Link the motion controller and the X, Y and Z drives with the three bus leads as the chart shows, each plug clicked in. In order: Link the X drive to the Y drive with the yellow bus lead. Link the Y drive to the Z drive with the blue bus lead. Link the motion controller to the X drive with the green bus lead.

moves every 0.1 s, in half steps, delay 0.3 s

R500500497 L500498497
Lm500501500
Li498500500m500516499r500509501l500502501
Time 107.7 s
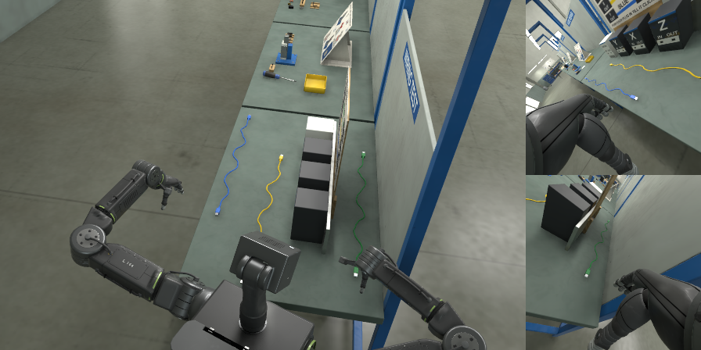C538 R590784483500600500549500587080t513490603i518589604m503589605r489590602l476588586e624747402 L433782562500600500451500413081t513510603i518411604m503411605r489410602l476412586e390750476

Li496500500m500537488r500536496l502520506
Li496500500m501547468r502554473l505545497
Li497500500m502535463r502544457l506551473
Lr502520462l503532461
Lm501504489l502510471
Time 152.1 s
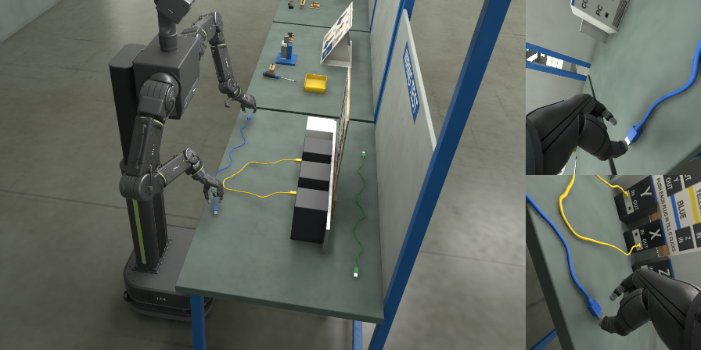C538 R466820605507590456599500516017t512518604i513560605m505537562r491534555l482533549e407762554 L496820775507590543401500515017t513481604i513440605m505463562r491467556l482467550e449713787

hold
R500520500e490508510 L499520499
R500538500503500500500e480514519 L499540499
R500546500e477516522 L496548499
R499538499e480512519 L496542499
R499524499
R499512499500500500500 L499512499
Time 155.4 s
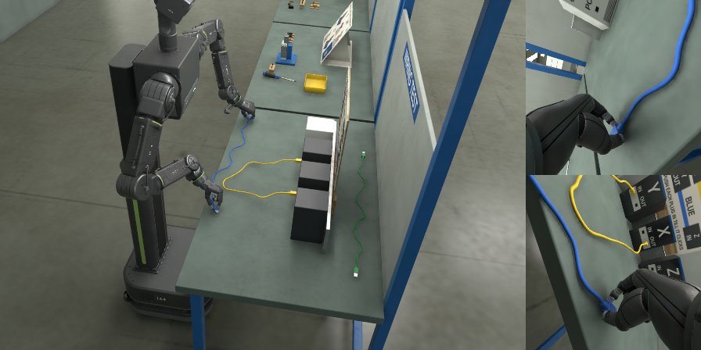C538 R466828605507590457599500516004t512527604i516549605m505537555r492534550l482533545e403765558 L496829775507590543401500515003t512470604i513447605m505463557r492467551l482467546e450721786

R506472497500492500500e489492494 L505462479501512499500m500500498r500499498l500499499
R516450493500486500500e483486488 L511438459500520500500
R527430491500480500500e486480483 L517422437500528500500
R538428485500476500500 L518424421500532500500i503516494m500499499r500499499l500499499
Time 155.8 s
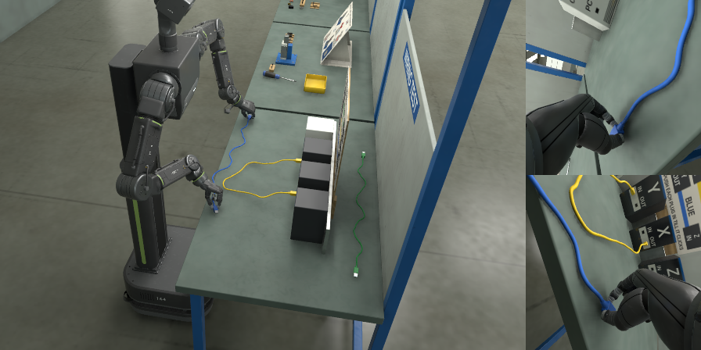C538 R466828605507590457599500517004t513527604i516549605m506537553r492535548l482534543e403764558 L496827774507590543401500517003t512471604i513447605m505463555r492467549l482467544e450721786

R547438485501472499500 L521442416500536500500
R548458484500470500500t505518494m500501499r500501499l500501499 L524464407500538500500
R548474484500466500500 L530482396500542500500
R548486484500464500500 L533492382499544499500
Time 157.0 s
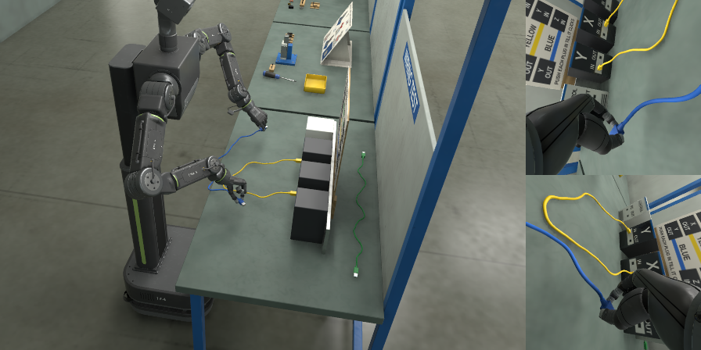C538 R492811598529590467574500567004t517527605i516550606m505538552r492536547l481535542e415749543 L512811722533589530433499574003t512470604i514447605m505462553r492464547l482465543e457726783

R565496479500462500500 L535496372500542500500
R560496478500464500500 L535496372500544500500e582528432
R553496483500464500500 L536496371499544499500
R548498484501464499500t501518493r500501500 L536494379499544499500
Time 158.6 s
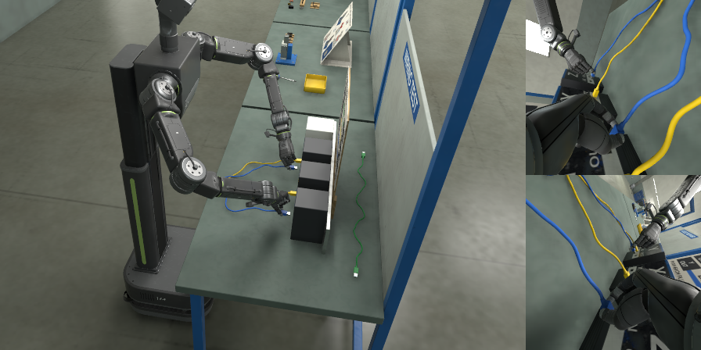C538 R532815588543590493516500599004t517527604i516550606m505538552r492536547l481535542e449741545 L542815659544590493515500599003t513471604i514447605m505462553r492464547l482465543e504728737

hold
hold
hold
hold
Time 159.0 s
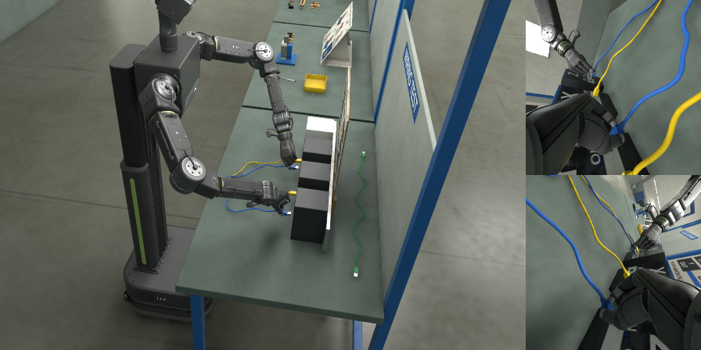C538 R532815588543590493516500599004t516527604i516550606m505538552r492536547l481535542e449741545 L543815659544590493515500599003t513471604i514447605m505462553r492464547l482465543e505726735

hold
R497498503 L494498503
hold
hold
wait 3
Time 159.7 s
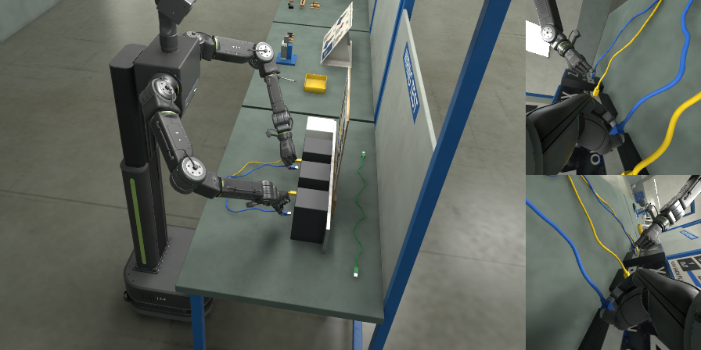C538 R532815588543590493516500599004t516527604i516550606m505538552r492536547l481535542e449741545 L543815660544590493515500599003t513471604i514447605m505462553r492464547l482465543e505726736

R501496501500498500500 L500500503
R504494501503496500500 L503500503497500500500
R507494502 L506500500496500501500
R507496502 L508500500
R507498502 L506500500497500500500
R506498500 L503500500
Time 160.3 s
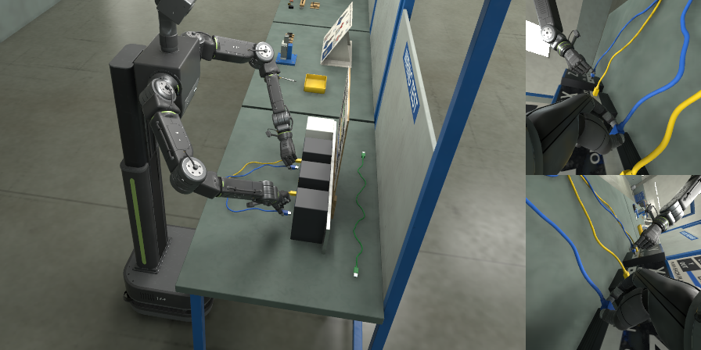C538 R532815588543590494515500599004t516527604i516550606m505538552r492536547l481535542e450741546 L543815660544590493515500599003t513471604i514447605m505462553r492464547l482465543e505726735

R504498499 L503498500
R506498500 L506498500
R508498500 L508498500
R508498500 L508498500
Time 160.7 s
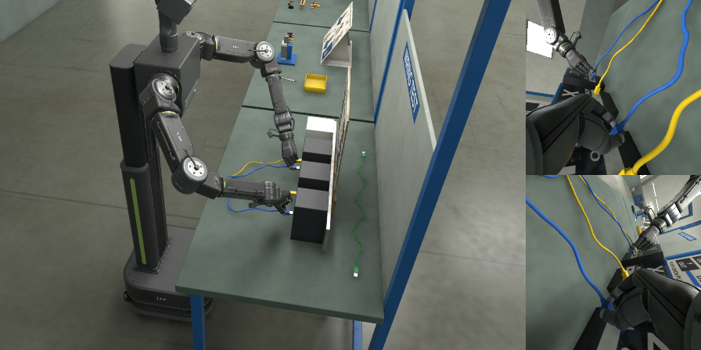C538 R534815588543590495514499599004t516527604i516550606m505538552r492536547l481535542e451742546 L544816660543590491515502599003t513471604i514447605m505462553r492464547l482465543e506724734

R506498500 L506498500
hold
hold
hold
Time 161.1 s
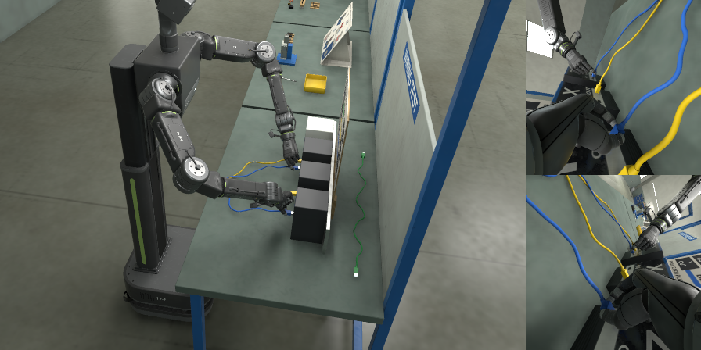C538 R535815588543590495514499599004t516527604i516550606m505538552r492536547l481535542e452742547 L546816659543590491516502599003t514471604i514447605m505462553r492464547l482465543e507723731

R501500501497498491500t502525489i502474487m500500501e501496499 L499500499500502492500t503476490i504524489
R500500500493494484500t503531484i504469482 L497500500502506484500t504471485i505529484
R499500501490492479500t503532484i505468482 L497500503502508479500t504470485i506530484
R500500500491492476500 L497500503502508476500
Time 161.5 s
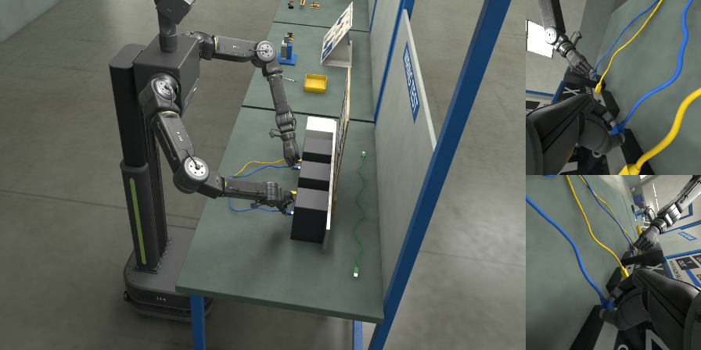C538 R535815588543590495514499599004t516527604i516550606m505538552r492536547l481535542e452742548 L546816659543590491515502599003t514471604i514447605m505462553r492464547l482465543e508722730

R499500499492492477500 L499500501500508475500t503471485
R499500499492492477500 L499500501500508475500
R500500497489492477500 L500500503502508476500
R501500499489492477500t500530485i507467481 L501500501503508477500
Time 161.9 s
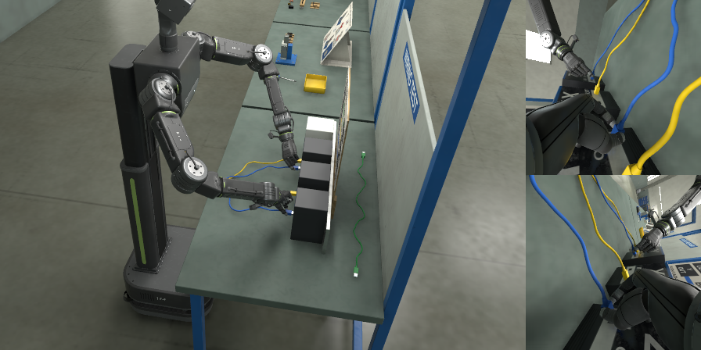C538 R535815588553585493510502599003t517528604i513550606m506538553r492536547l481535542e450742547 L546816659552585490520499598002t515470604i513448605m505462553r492464547l482465543e504730737

R506498497485486484500 L506500500509514483500
R513498496482482493500 L513500499514520489500
R518498496482480498500 L517498497516520493500t500471485
R521498496484484501500 L521498499514516495500
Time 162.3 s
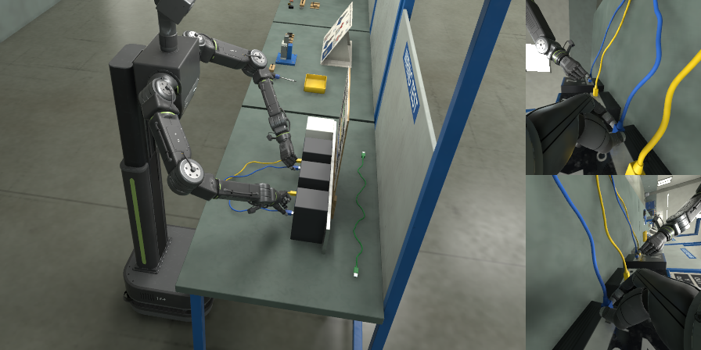C538 R535815588563577492505506600002t518529604i513550606m506538553r492536547l481535542e447744546 L546816659563577488524495597002t516470604i513448605m505462553r492464547l482465543e498739742

R523496495t497528486 L525498500
R526498495 L527500499t496473486i506531483
Rt493527486 L525500500503500500500
R521500496500502497500 L518502499500498500500
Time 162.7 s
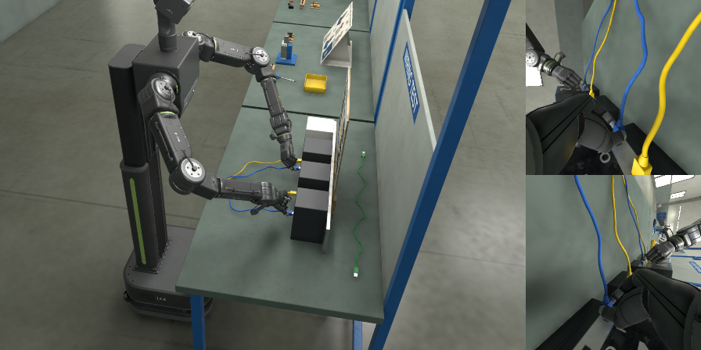C538 R537815588566575492495516599001t520530604i513551606m506538553r492536547l481535542e450743547 L548815659566574487534486593001t518469604i513448605m505462553r492464547l482465543e503732737

R513500496510512496500t495527486 L507504499491488503500t493474487
R507500499520524495500 L500504500480476505500
R500500500527532493500 L494504500472470505500
R494500500528532495500 L491502503470468504500
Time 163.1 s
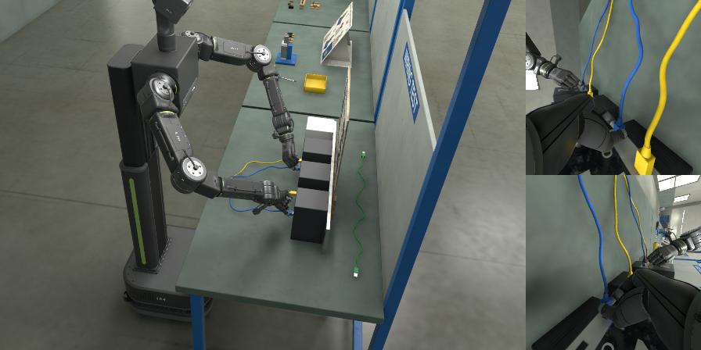C538 R538815588566575491493518598001t522531603i513551606m506538553r492536547l481535542e451743548 L549815659566574487536484592001t520468603i513447605m505462553r492464547l482465543e505729734

R494500500521524496500 L496502504479476501500t496472485
L497500503
Rt499529485i507467481
hold
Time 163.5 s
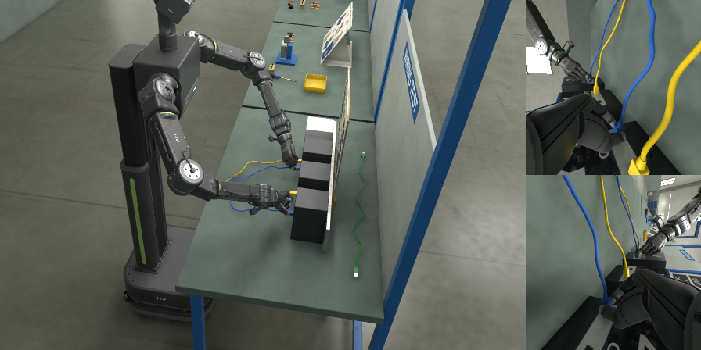C538 R538815588566574491508505600002t520530603i513551606m506538553r492536547l481535542e447746547 L548815659565575488522497598002t515470604i513448605m505462553r492464547l482465543e496742742

hold
R500498500t500523490i505474488 L500498500t499478490i504524488
Rt500508497i502490497 Lt499492497i501509497
R501496501t500499500i500501500 Lt500501500i500499500
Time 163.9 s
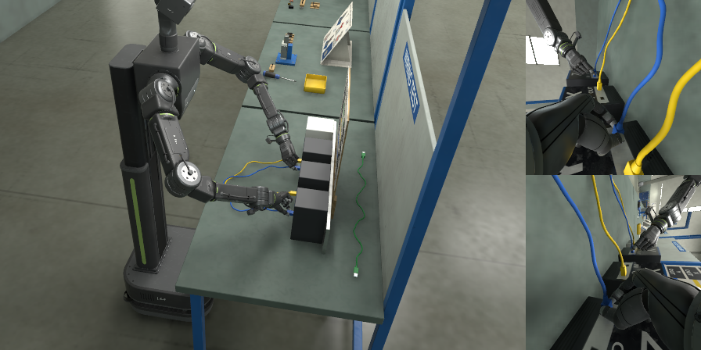C538 R537815588566574491514500599002t518530603i513551606m506538553r492536547l481535542e445746547 L548816659566574488516502599002t513470604i514448605m505462553r492464547l482465543e492747744

R500492500t500499500i500501500 L499494499t500501500i500499500
R489470503500500503500t499498500i499501500 L490476501500500503500t500501500i500498500
R476446504503500509500t499498500i499502500e501444469 L480456502501500507500t500502500i500498500
R463430508505506517500t499495500i500505499m500500501r500499501l500499501e499424462 L463438505501498513500t500507500i500495500m500500501r500501501l500500501
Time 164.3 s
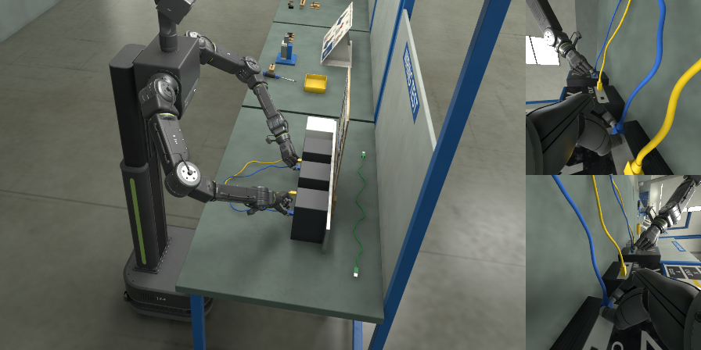C538 R537815588566574491514500599004t519529604i513553606m506538553r492536547l481535542e445746547 L548816659566574488516502599004t513471604i513447605m505462553r492464547l482465543e492747744

R455428508508514526500t497492500i500507499m500500502e495424463 L452430508500494520500t500509500i500494500m500501505r500501504
R449424508511522531500t496493500m500499503r500498505l501498504e489432469 L446422510497492525500i500497500m500502506r500501503l500501503
R449422505514526534500t496496501i500503500m500499506r500499504 L445416512495490530500i499499500m500501506r500501506l501502505
R458416499515532530500m500499507r500498504l501499505 L453406515493486524500m500500505
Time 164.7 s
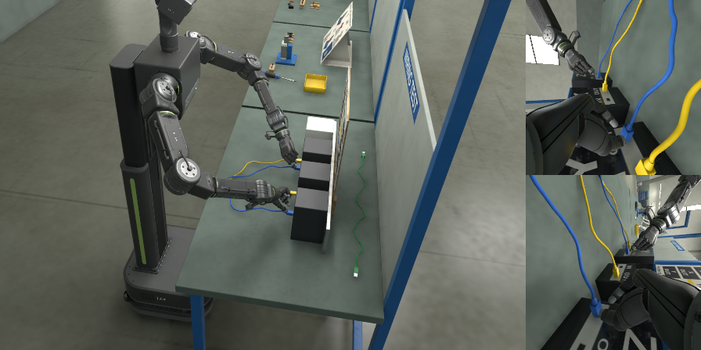C538 R535808588563577491515499599008t518526604i512555606m506538553r492536547l481535543e445738542 L546810659564576489515502599009t513474604i513444605m505462553r492465547l482465543e493743747

R469412491512536524500t498499500r500499503 L463398519490482518500l500500503
R479414487511540517500m500500502l500500503 L477392522487478507500r500500502l500500501
R486416483510542510500i500499500m500500501r500500502 L487390524486478500500l500500502
R492416480510544507500 L494390523485476495500m500500501l500500501
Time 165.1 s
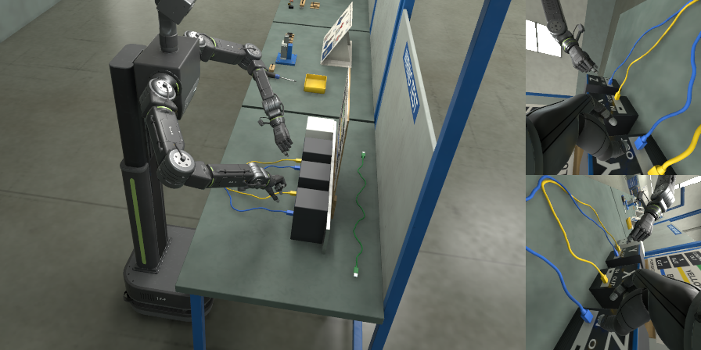C538 R526795588547588489529496596017t514519605i513561606m506537559r492534552l482533547e441727537 L537795661552585490509506599017t513481604i513440605m505464560r492466554l482467548e492735754

R496412476508546506500r500500501 L498390524485478495500l500500501e481468532
R499408473508546506500 L500390523485478495500e484464529
R499406473508546506500 L501392524486478494500
R500404472510546504500 L500398523486480494500
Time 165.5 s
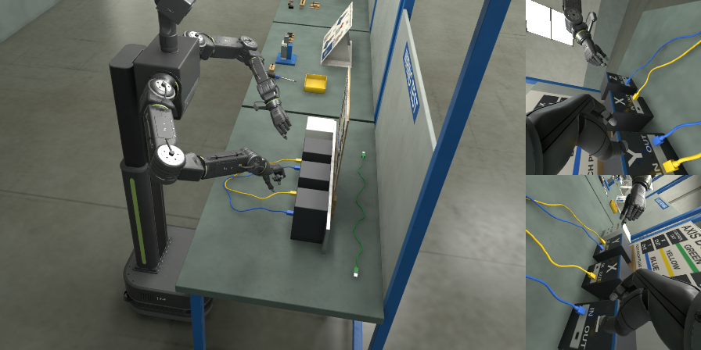C538 R523780585536592485552494585017t513518604i513560606m506536562r492533554l482533550e435721534 L534777665552585490495514599017t513482604i513440605m505464562r492466555l482467550e488731762

R499406473510546504500 L501406521489482494500
R499408473508544506500 L500418517490484496500
R499418476507538504500 L501430516492486497500
R499444484504526504500 L498454510
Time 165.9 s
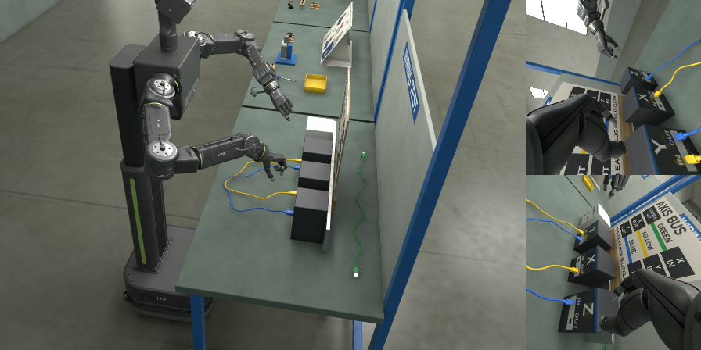C538 R523764580528594481574492567017t513518604i513560606m506536562r492533555l482533550e432717532 L534758669556582490483523596017t513482604i513440605m505464562r492466555l482467550e485725767

R497472491 L498476507496496499500
R499490499500504500500 L497492503499498499500
hold
hold
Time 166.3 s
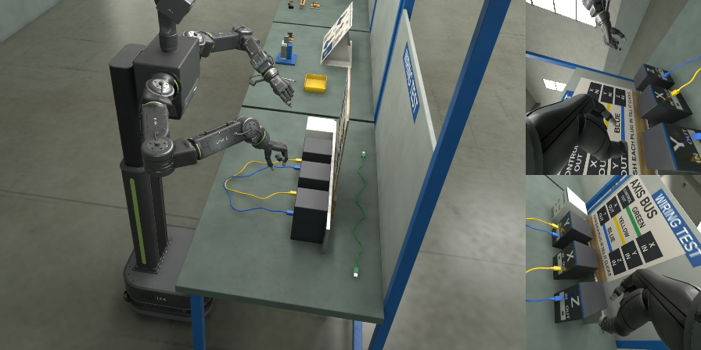C538 R523750576520596480588491547017t513518604i513560606m506536562r492533555l482533550e431713532 L535745672558581491476528593017t513482604i513440605m505464562r492466555l482467550e483721769

B501499500
B504493504
B510481512
B517469521
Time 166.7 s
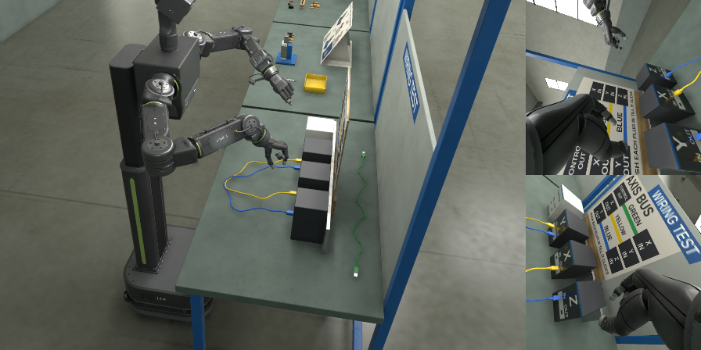C538 R523749575520596479589491546017t513518604i513560606m506536562r492533555l482533550e432713532 L535744672559580491475529592017t513482604i513440605m505464562r492466555l482467550e483721770

B522459527
B526452530
B528448532
B527450532
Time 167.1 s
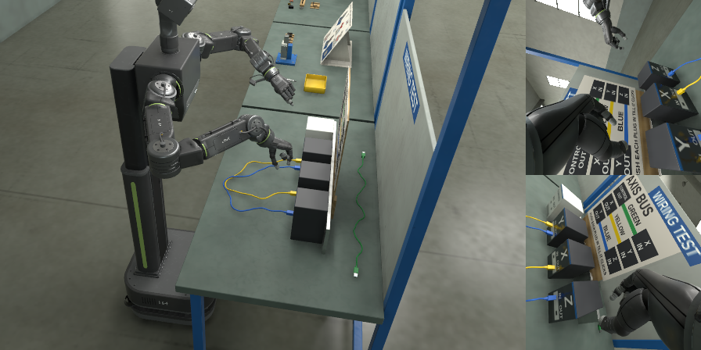C538 R528749573521596479587492549017t513518604i513560606m506536562r492533555l482533550e439713525 L537744670559580492472530591017t513482604i513440605m505464562r492466555l482467550e483721764

B524456529
B519465523
B512477515
B505490507
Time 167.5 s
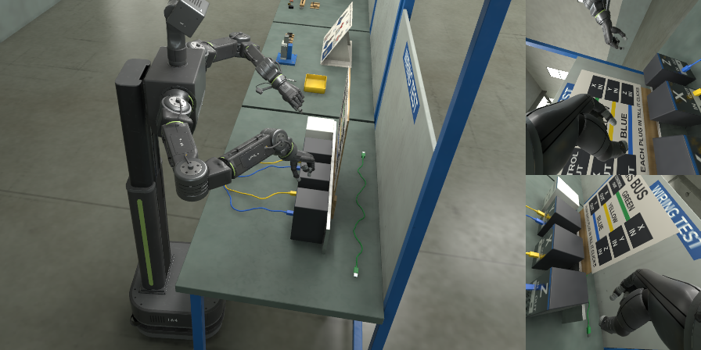C538 R545750559522596482582491557017t513518604i513560606m506536562r492533555l482533550e460713505 L545745656559581498463529588017t513482604i513440605m505464562r492466555l482467550e481721748

hold
hold
hold
hold
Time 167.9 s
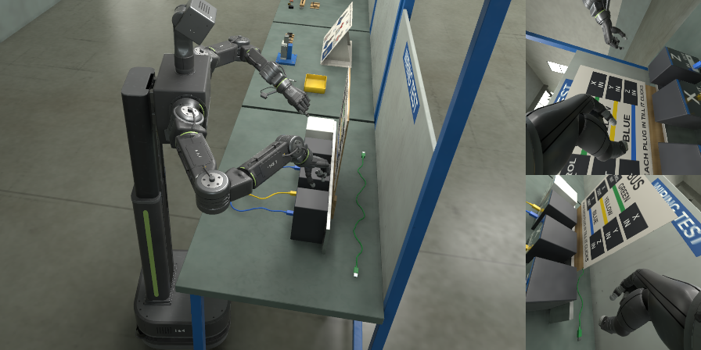C538 R555750555523596484579492561017t513518604i513560606m506536562r492533555l482533550e472713496 L549745652559581501459529587017t513482604i513440605m505464562r492466555l482467550e480720740

hold
hold
hold
hold
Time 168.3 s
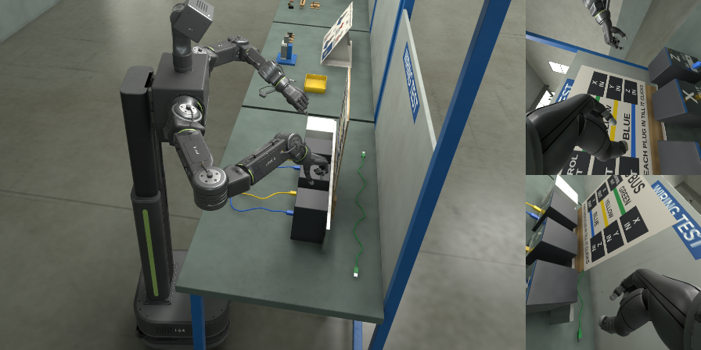C538 R554749556523596483579492561017t513518604i513560606m506536562r492533555l482533550e472713497 L548744653559580501459529586017t513482604i513440605m505464562r492466555l482467550e481721740

hold
hold
hold
hold
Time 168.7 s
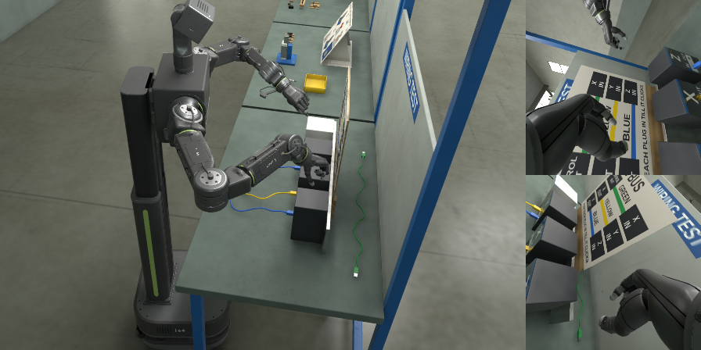C538 R554749556523596483579491561017t513518604i513560606m506536562r492533555l482533550e472713496 L548744653559580501459529586017t513482604i513440605m505464562r492466555l482467550e481721740

R497502500 L497502500
R496512501e501514501 L496512501e501514499
R496528501e503532500 L496528501e501530499
R499546501e503548500 L499546501e501548499
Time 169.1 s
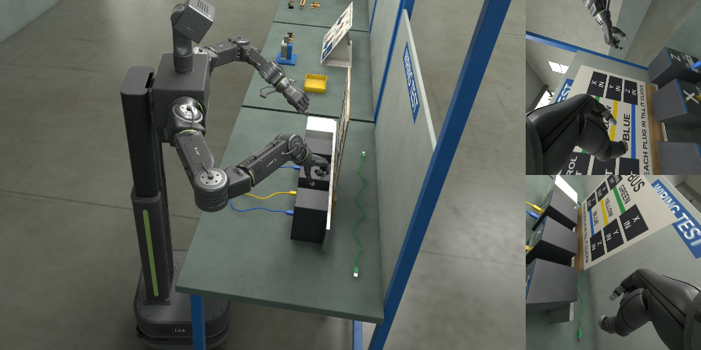C538 R554749556523596483579492561017t513518604i513560606m506536562r492533555l482533550e472713497 L549745653559580501459529586017t513482604i513440605m505464562r492466555l482467550e481721740

R500560500e501556501 L500560500e501558499
R500564500e501558501 L500564500e499560499
R497552500e501550501 L497552500e500550500
R496546501e501548501 L496548501e500548500
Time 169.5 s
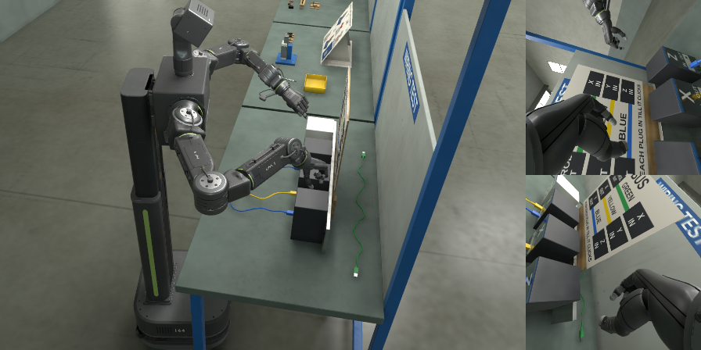C538 R554754556523596483579492561017t513518604i513560606m506536562r492533555l482533550e472717497 L548749653559580501459529586017t513482604i513440605m505464562r492466555l482467550e481725740

R496544501e503548500 L496546501e500548500
R497548500e503550500 L497548500e501550499
R500546500e503548500 L499546501e501548499
R500540500e503548500 L499540501e503544500
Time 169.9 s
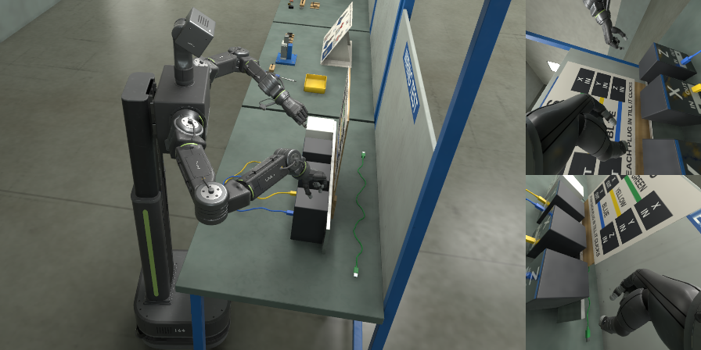C538 R554764556523596483579491561017t513518604i513560606m506536562r492533555l482533550e472726497 L549759653559580501459529586017t513482604i513440605m505464562r492466555l482467550e480734740

R499524501e503538500 L499526501e503534500
L497510500
hold
hold
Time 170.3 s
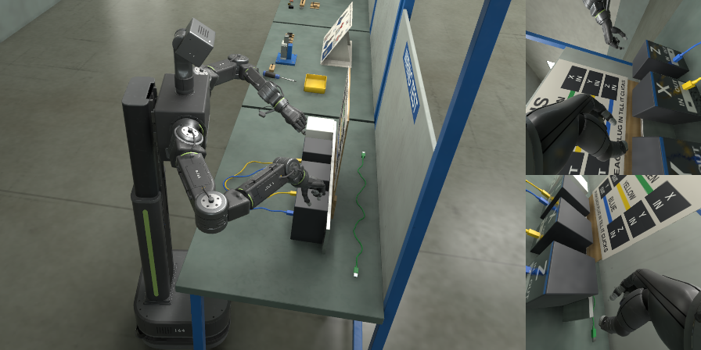C538 R554772556523596483579492561017t513518604i513560606m506536562r492533555l482533550e472735497 L549767653559580501459529586017t513482604i513440605m505464562r492466555l482467550e480743740

R497500500
hold
hold
R510504487501510501500
R527512471503524503500
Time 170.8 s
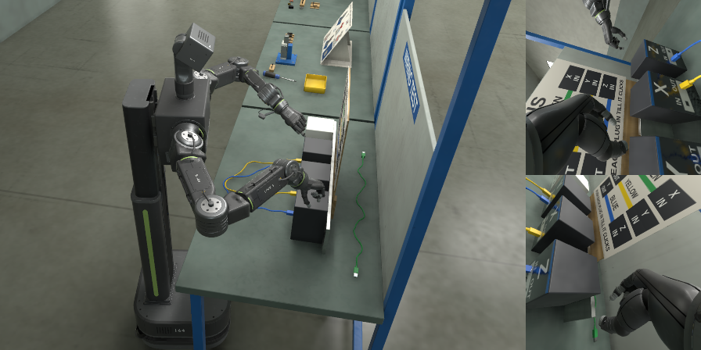C538 R554774556523596483579492561017t513518604i513560606m506536562r492533555l482533550e472737497 L548769653559580501459529586017t513482604i513440605m505464562r492466555l482467550e481745740

R543518458504536504500
R549522453504542504500
R550526451503544506500
R550528451503544506500
R552532453501544504500
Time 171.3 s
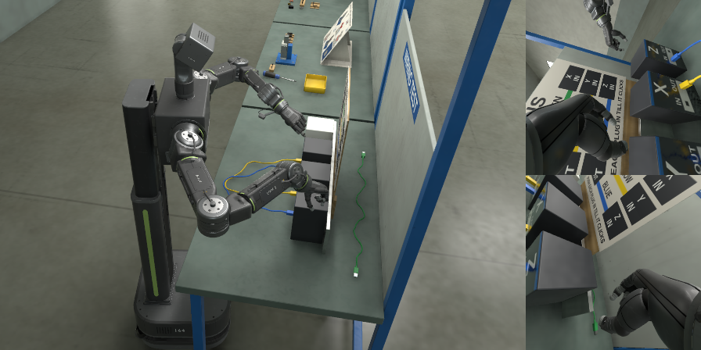C538 R558775552520596482585492551017t513518604i513560606m506536562r492533555l482533550e474738497 L548769653559580501459529586017t513482604i513440605m505464562r492466555l482467550e481745740

R555536453503544503500
R560550453503542503500
R567566452503540503500
R571582456503538503500
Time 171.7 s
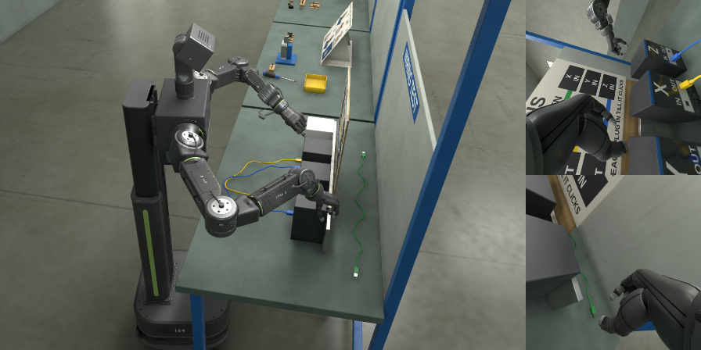C538 R567780543511598481596495527017t513518604i513560606m506536562r492533555l482533550e479741500 L548769653559580501459529586017t513482604i513440605m505464562r492466555l482467550e481745740

R571592462503536503500
R567596469503532503500e560538556
R561596474501530501500e558538560
R553592480500524500500e553536560
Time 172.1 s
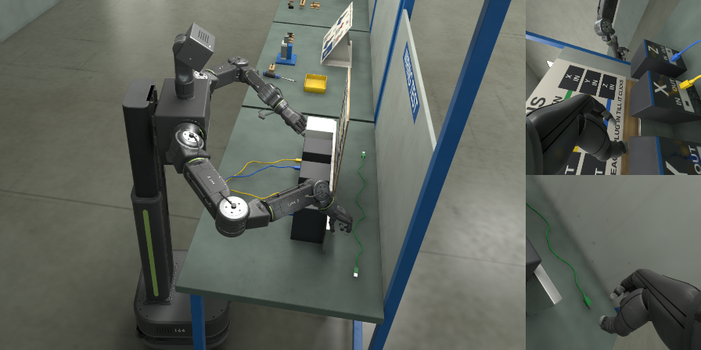C538 R578791535503598481600497503017t513518604i513560606m506536562r492533555l482533550e487746506 L548769653559580501459529586017t513482604i513440605m505464562r492466555l482467550e481745740

R544584485499516499500
R536572491499510499500
R528560495499506499500
R517542497
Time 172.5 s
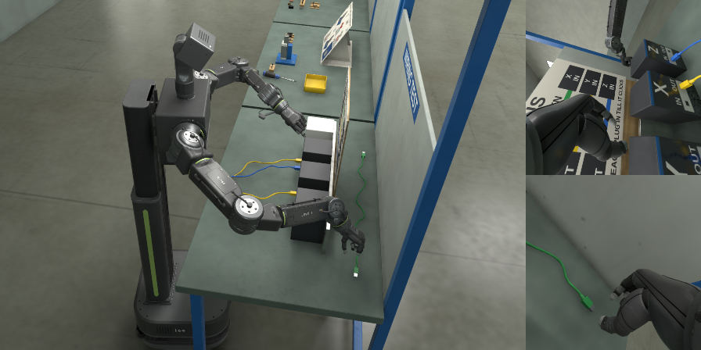C538 R589808530497599483599500485017t513518604i513560606m506536562r492533555l482533550e497752515 L549769653559580501459529586017t513482604i513440605m505464562r492466555l482467550e481745740

R507522499499502499500
hold
hold
hold
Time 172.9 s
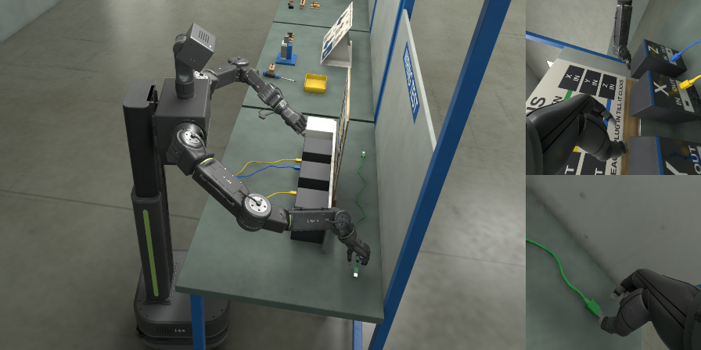C538 R595820528496598483598501480017t513518604i513560606m506536562r492533555l482533550e502757523 L549769653559580501459529586017t513482604i513440605m505464562r492466555l482467550e481745740

R501510510
R502520520501500499500
R501530521
R500532514
